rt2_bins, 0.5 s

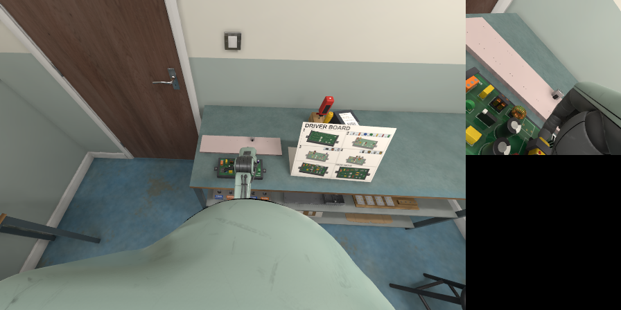R 577 52 65, 8 -17 -98, 99 16 5, 12, tips 20 35 148, 21 77 150, 9 54 75, -13 51 67. Base. Camera 98 16 899, 52 12 -84, 23 -97 0

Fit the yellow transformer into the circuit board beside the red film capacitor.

0 128 128 125 128 128 128 255 128 128 128 128 128 128 128 128 128 128 128 128 128 128 128
